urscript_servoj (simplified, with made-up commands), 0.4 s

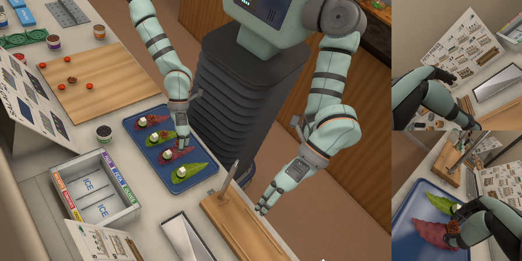R joints 75 23 -100 87 50 -37 64, 424 71 64, 0 0 -100, 56 83 0, 26, tips 13 21 104, 18 58 105, 3 60 105. L joints 34 27 24 102 73 -133 41, 506 403 285, 0 0 -100, -100 0 0, 81, tips 13 10 103, 18 -89 104, 3 -90 105. Torso joints 343. Base. Camera 963 445 908, -55 -34 -76, -68 71 17
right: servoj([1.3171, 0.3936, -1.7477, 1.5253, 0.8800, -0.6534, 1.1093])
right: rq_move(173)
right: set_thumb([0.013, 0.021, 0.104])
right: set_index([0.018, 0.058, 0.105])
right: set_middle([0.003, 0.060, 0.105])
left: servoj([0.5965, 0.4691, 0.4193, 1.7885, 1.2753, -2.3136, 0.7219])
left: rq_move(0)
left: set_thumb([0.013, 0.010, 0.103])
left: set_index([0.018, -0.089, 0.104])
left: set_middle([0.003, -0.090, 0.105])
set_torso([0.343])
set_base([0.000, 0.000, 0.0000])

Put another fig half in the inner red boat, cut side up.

right: servoj([1.3153, 0.3981, -1.7476, 1.5276, 0.8778, -0.6520, 1.1087])
right: rq_move(221)
right: set_thumb([0.013, 0.026, 0.103])
right: set_index([0.018, 0.055, 0.105])
right: set_middle([0.003, 0.057, 0.105])
